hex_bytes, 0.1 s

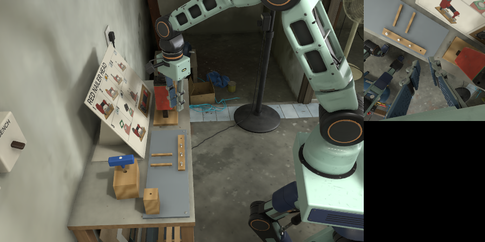R -46 609 832, 0 100 1, -70 0 72, 23. Base. Camera 783, -3 64 77, 100 4 0

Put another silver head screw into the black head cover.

85677C8ED800800800D51800800800
